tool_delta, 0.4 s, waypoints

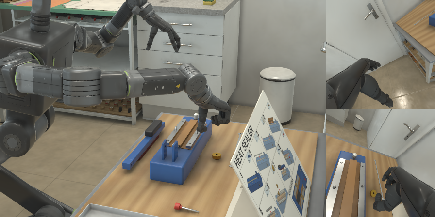R 141 647 1371, 1 100 3, 76 -2 65, 24, tips 16 20 107, 16 75 108, 6 43 75, -10 40 66, -21 39 59. L -8 559 1965, 0 100 0, -98 0 17, 96, tips 15 12 123, 21 -106 124, 4 -106 125, -13 -107 122, -28 -104 102. Base. Camera 753, 0 39 92, 100 1 0

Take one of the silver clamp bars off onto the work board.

R531487490495498534495t500500499i501492500m500500499r499500500l500500499 L500500500 B500500500
